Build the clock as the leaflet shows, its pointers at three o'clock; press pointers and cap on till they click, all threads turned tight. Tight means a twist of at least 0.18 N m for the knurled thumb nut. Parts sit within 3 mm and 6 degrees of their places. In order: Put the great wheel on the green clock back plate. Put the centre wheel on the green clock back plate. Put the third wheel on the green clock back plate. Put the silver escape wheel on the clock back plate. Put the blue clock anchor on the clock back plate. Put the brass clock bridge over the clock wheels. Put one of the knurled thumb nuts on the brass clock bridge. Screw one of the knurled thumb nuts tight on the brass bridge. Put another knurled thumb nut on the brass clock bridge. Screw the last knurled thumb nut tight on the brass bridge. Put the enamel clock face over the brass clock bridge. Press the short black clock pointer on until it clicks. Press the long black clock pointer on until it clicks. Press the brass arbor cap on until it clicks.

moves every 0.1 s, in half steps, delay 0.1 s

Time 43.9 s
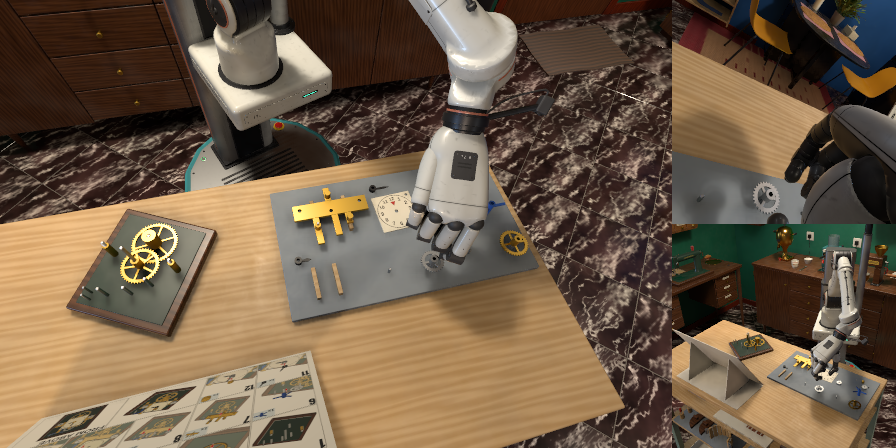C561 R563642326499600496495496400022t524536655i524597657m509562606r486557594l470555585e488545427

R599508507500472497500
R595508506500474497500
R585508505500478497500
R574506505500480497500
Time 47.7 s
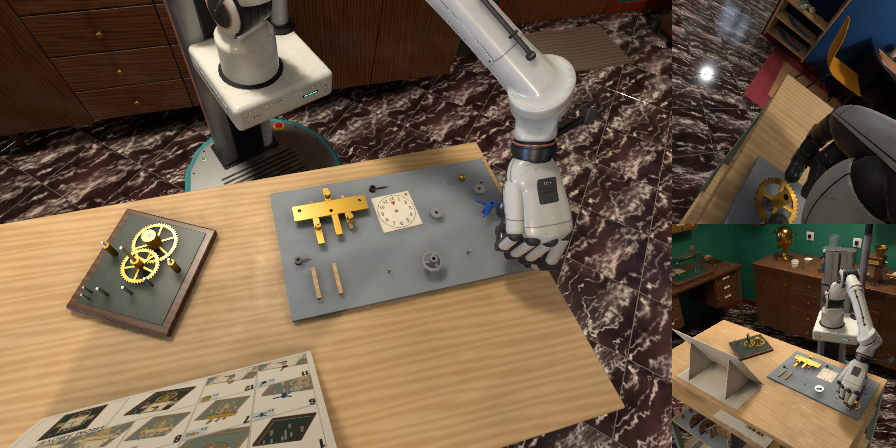C561 R595657330500600500523500403022t524536655i524597657m509562606r486557594l470555585e504560420

R497502500
R497502500
R496502501
R496502501
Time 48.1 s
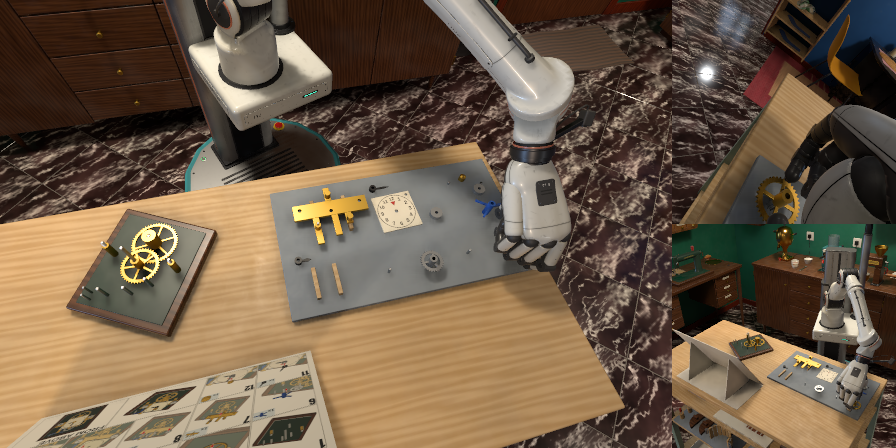C561 R595658330500600500523500403022t524536655i524597656m509562606r486557594l470555585e504560419

R499504501
hold
R497498500
hold
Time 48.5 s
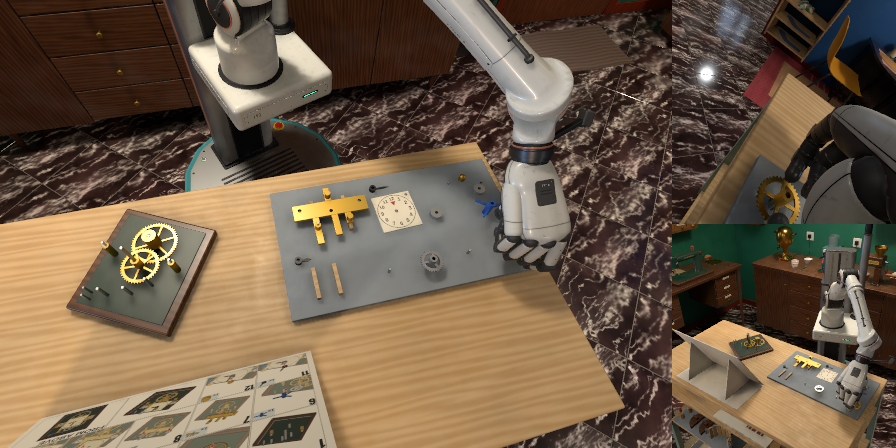C561 R595658329500600500523500403022t524536655i524597656m509562606r486557594l470555585e504560419

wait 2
Ri500501500
hold
R499496501t500500499
R497486503494500500500
R499478504491500497500
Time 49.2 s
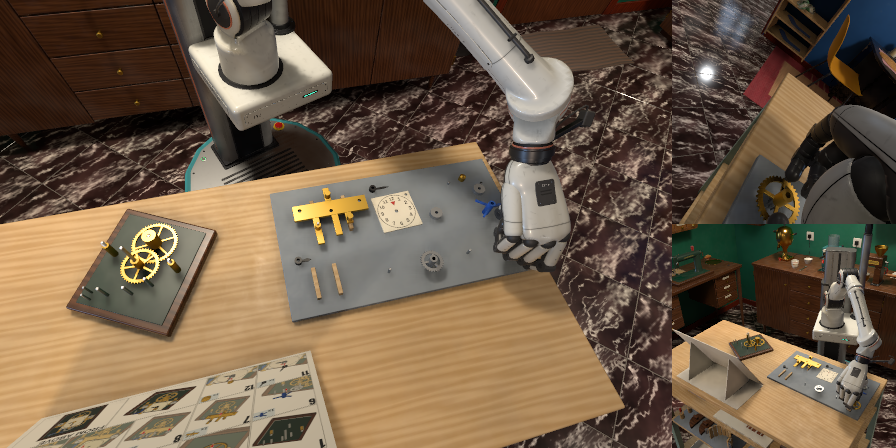C561 R595657329500600500523500403022t524537654i524597656m509562606r486557594l470555585e504560420

R500478503i500499500
R500488500497500500500t500500501
hold
R499496501500500500500
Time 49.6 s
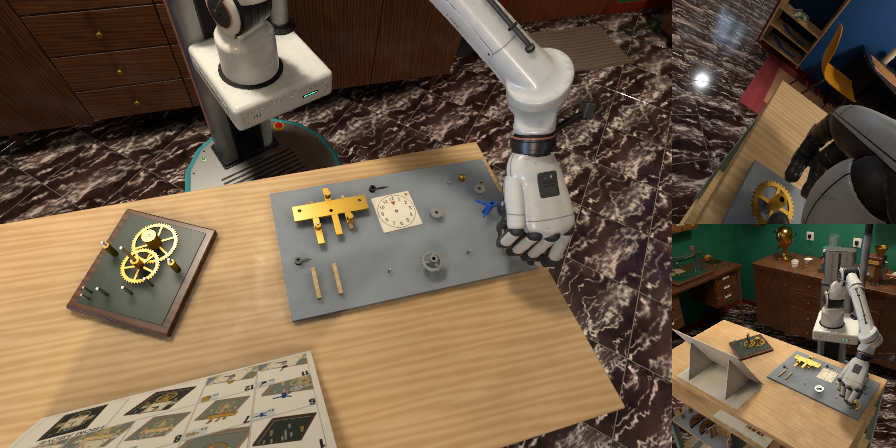C561 R596654330501600496523495403022t524536654i524597656m509562606r486557594l470555585e503558421

hold
Rt500504500i500496500
R497498500t501505500i501495500
Ri501495500
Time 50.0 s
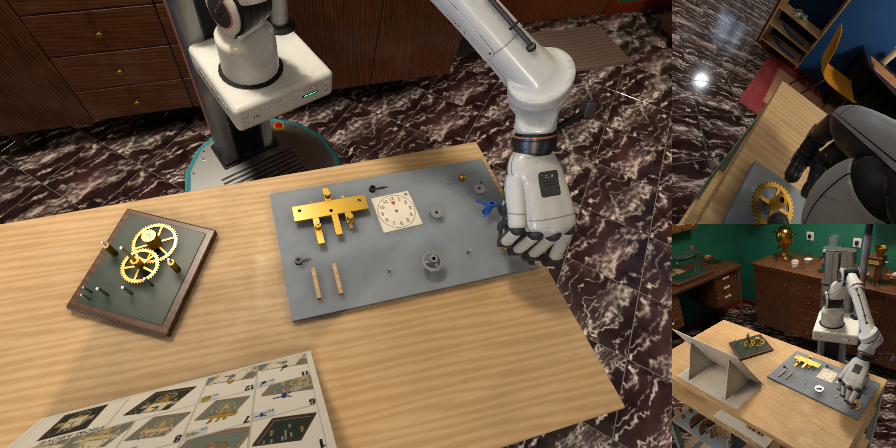C561 R596654330501600496523496403019t524539655i524595656m509562606r486557594l470555585e503558421

Ri500495500
Rt500502500i500495500
Rt500502500i500495500
Rt500503500i501495500
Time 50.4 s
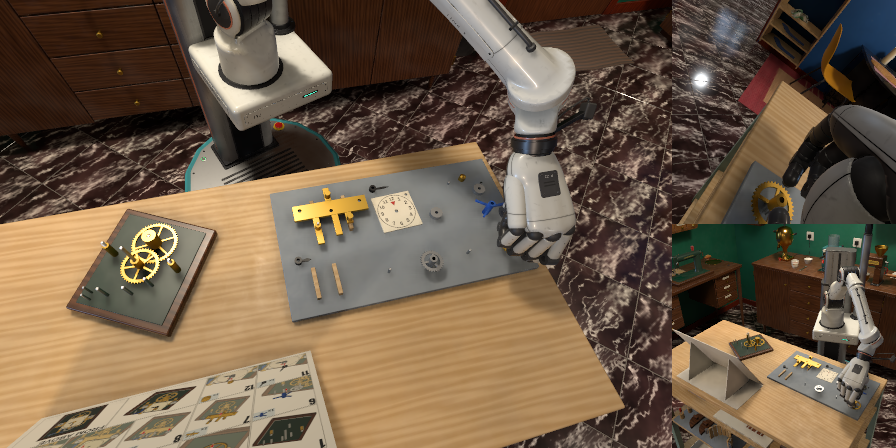C561 R596654330501600496523496403011t525543655i525588657m509562606r486557594l470555585e503558421

Rt500503500i501495500
Rt500504500i501495500
Rt500504500i500495500
Rt500504500i500495500
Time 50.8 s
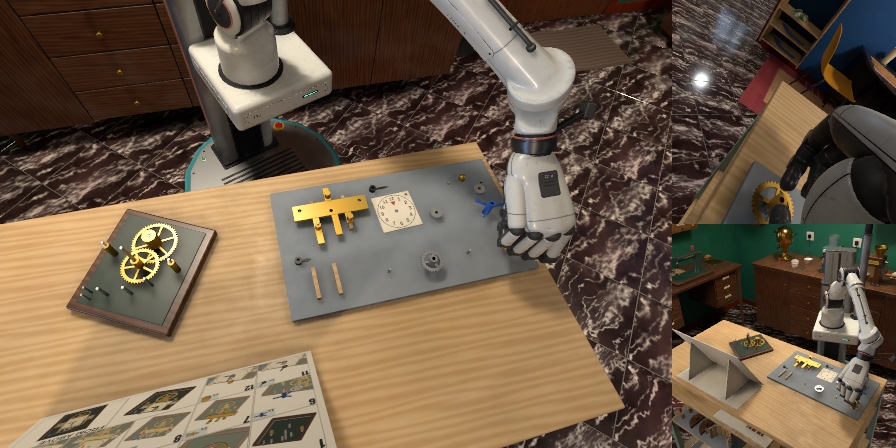C561 R596654330501600496523496403004t525547655i526582657m509562606r486557594l470555585e503558421

Rt500504500i500495500
Rt500504500i501494500
Rt500504500i500498500
Rt500501499i500498499l500500499
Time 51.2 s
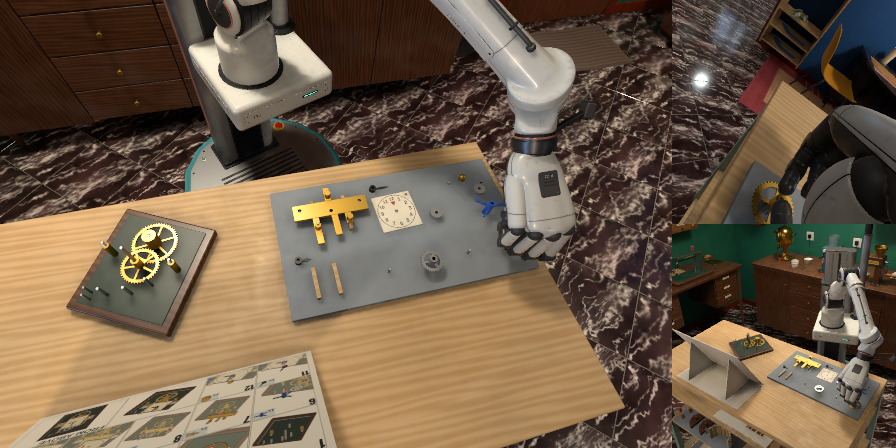C561 R596654330501600496523496403000t524550656i526579658m509562605r486557594l470555585e503558421

Rt500503497i500496497m500500498r500500497l500500498
Rt501504497i501494496m500499495r500500496l501500496
Rt501506497i501493497r500500496l501501496
Ri501494498m500500495r500500496l501501496
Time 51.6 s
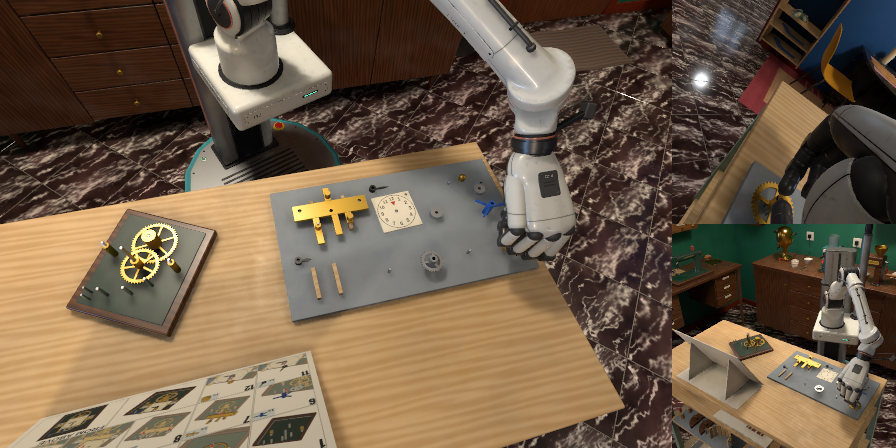C561 R596654330501600496523496403000t524550655i526578657m509561602r486557591l470555582e503558421

Rt501504498i501496498m500500495r499500496l501501496
Rm500500496r499500496l500501497
Rt500504498m500501497r500501497l500501497
Rr500502498
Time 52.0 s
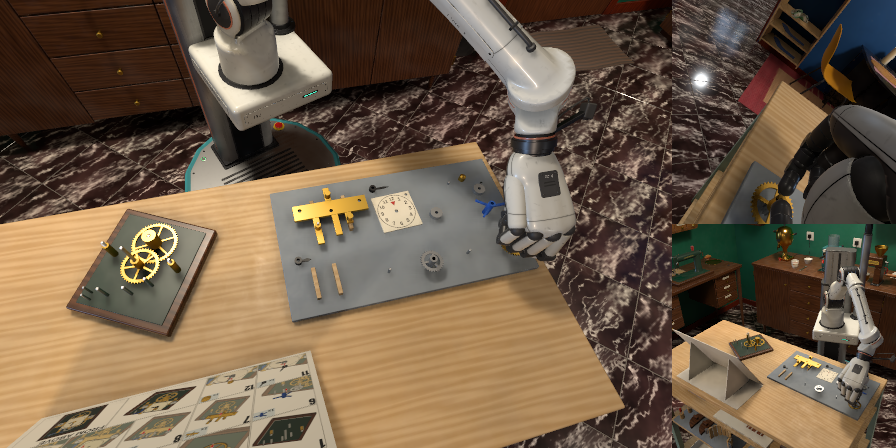C561 R596654330501600496523496403000t525550655i526578657m509561596r486557586l470557577e503558421

hold
hold
hold
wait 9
R497498503
